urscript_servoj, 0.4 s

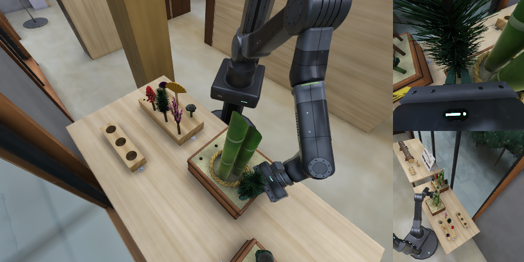R joints -25 57 66 117 -63 112, 679 128 152, 48 -65 -59, -80 -59 0, 11. Torso joints 452. Camera 880 38 736, -55 -19 -82, -33 95 0
servoj([-0.4390, 0.9904, 1.1502, 2.0451, -1.1032, 1.9624])
rq_move(230)
set_torso([0.452])

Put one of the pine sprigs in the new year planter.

servoj([-0.4402, 1.0133, 1.1513, 2.0352, -1.0917, 1.9871])
rq_move(255)
